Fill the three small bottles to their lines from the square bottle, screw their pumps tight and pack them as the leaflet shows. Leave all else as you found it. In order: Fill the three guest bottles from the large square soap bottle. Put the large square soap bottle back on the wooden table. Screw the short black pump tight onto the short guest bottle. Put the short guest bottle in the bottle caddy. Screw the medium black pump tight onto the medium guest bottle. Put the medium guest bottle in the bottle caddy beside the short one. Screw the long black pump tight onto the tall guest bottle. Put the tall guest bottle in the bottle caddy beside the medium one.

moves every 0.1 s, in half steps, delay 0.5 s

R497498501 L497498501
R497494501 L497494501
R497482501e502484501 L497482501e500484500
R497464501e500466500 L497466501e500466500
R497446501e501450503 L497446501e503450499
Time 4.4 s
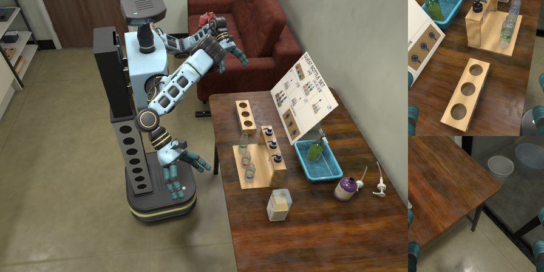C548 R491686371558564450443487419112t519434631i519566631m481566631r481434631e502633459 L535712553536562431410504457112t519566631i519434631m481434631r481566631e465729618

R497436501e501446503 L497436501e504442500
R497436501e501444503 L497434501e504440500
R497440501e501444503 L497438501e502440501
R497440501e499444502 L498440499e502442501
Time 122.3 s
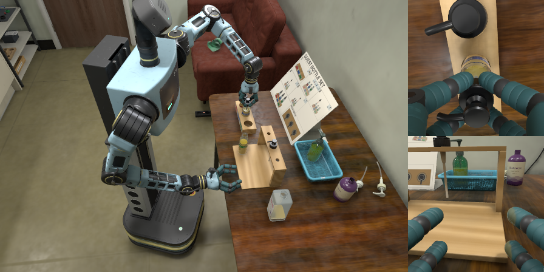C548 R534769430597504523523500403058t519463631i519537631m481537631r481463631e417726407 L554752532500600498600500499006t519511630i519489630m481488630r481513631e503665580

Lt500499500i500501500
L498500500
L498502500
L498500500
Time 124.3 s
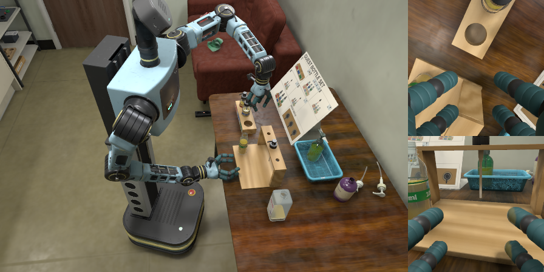C548 R533769449595504532532500405058t519463631i519537631m481537631r481463631e419726413 L564731500501600499574500567029t519523631i519477631m481476630r481523631e526656560

R494498534500494500500 L522506404498456502500
R497500518 L515506434498476500500
L511504457498488500500
L506502479
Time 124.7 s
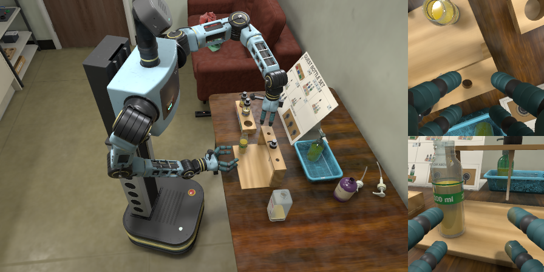C548 R531769461592504538538500408058t519463631i519537631m481537631r481463631e420726416 L571730474501600501517499599024t519521630i519480631m481479630r481520631e537656536

R498498502
hold
hold
hold
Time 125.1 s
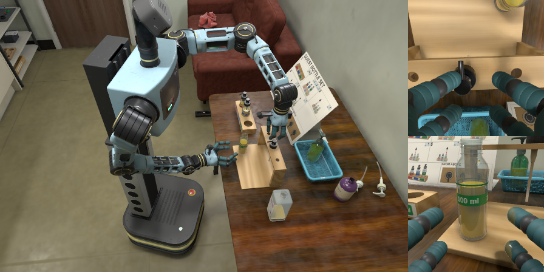C548 R531769466591505541541500409058t519463631i519537631m481537631r481463631e421726418 L574731458499600501491499600028t519522631i519478631m481478631r481522631e539658523

hold
hold
Re507506485
R500500500 L498502500
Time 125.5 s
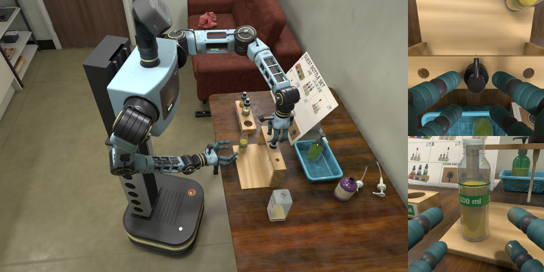C548 R531769467591505541541500409058t519463631i519537631m481537631r481463631e421726418 L575731456500600500490500599028t519522631i519478631m481478631r481522631e540659522

R508500503 L500510500
R519502509 L500522500500498500500
R534500516 L500538500
R545500522 L500548500
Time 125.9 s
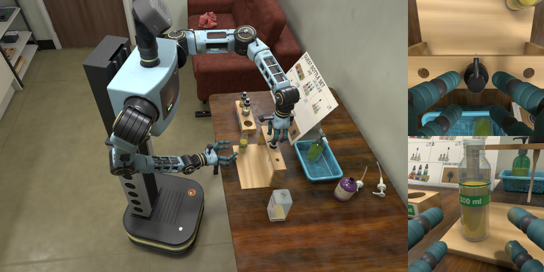C548 R531769466591505541541500409058t519463631i519537631m481537631r481463631e421726417 L575731457500600500490500599028t519522631i519478631m481478631r481522631e540659522

R551500525 L498552500
R549500522t500505500i500495500m500495500r500505500 L498548500t500494500i500505500m500505500r500495500
R539500519 L496536499
R530500513t500505500i500495500m500495500r500505500 L498522500t500494500m500505500
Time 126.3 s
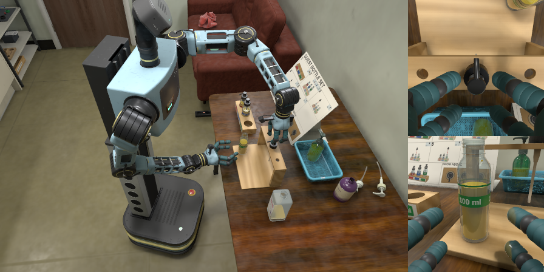C548 R533769467591504541541500409058t519463631i519537631m481537631r481463631e424728417 L575734456500600500489500599028t519522631i519478631m481478631r481522631e540660521

R517500509t500505500i500495500m500495500r500505500e525504496 Lt500494500i500505500m500505500r500495500
R508500503t500505500i500495500m500495500r500505500 Lt500494500i500505500m500505500r500495500
Rt500505500i500495500m500495500r500505500 Lt500494500m500505500r500495500
R500500500t500504500i500495500m500495500r500505500 Lt500499499i500505500m500501500r500495500
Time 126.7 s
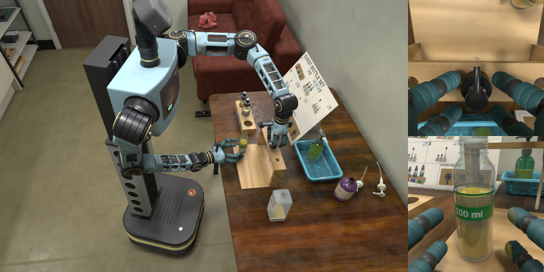C548 R541770471591504541541500409054t519465631i519535631m481535631r481464631e432729420 L575742457499600500489500599024t519520632i519480631m481480631r481520631e540665520

Rt500499500i500495500m500495500r500505500 Li500499500r500495500
Ri500501500m500495500r500506500 L498494500t500494497i500507497m500508497r500494497
Rt500504499i500494498m500493498r500507498 L498484500t500487496i500515494m500517493r500487494
Rt500511498i500485496m500485496r500516495 L498466500t500486494i500519491m500521490r500484491
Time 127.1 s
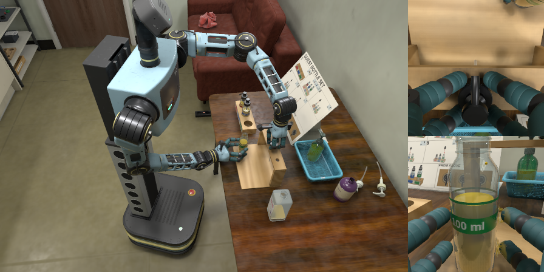C548 R544770473591504541541500409043t519471631i519529631m481530631r481470631e435729420 L576744457500600500489500599012t519513632i519485631m481485631r481514631e540665520

Rt500517496i500476493m500477492r500525492 L496442499t500490496i500516493m500517493r500487494
Ri500477493m500477492r500524492 L496416499500504500500m500515493r500487494
Rt500514496m500477492 L496396497500510500500t499491496m500516493r500486494
L494384501500514500500t499489495i500518491m500518491r500484492
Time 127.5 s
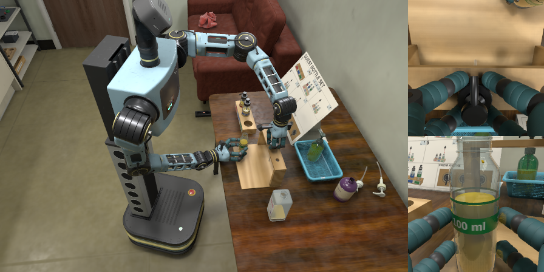C548 R544770473591505541541500409041t519471631i519528631m481527631r481472632e435729420 L576744457500600500489500599009t519511631i519486631m481486631r481512631e540665520

L485384508500520500500t499488494i500520490m500520490r500482491
L467394517500522500500t499487494i500521489m500521489r500481490e488442535
L438420532500524500500e485450554
L411448548502526502500i500520490m500520490e479462576
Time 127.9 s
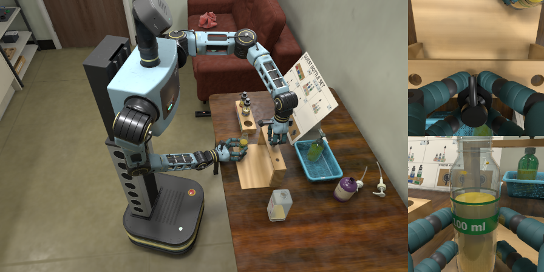C548 R545770473591504541541500409035t519474630i519526631m481526631r481474631e435729420 L575734457500600500490500600005t519509630i519488630m481488630r481510630e540659522

L391476559502526502500e478482586
L386494562502526502500e473490587
L396508556502522502500e475500575
L413512546502518502500
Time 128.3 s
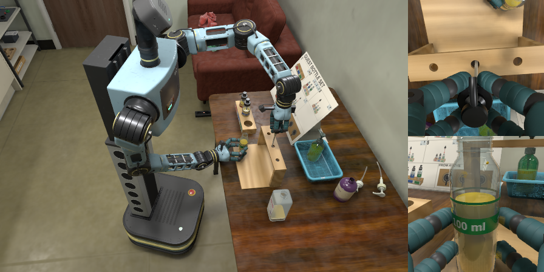C548 R545770473591504541541500409035t519474630i519526631m481526631r481474631e435729420 L573716458501600499501501600004t519508630i519489630m481489630r481510630e538650528

L438512532
L460508520502506502500
L478506509
hold
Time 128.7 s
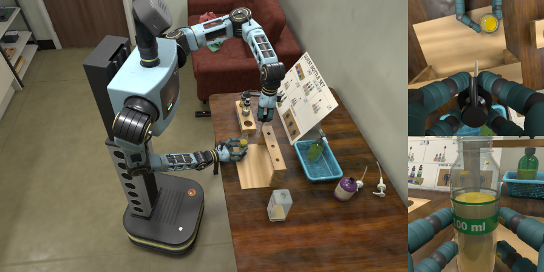C548 R544770473591504541541500409035t519474630i519526631m481526631r481474631e435729420 L556711468501600499515500599004t519508630i519489630m481489630r481510630e534647542

hold
hold
hold
hold
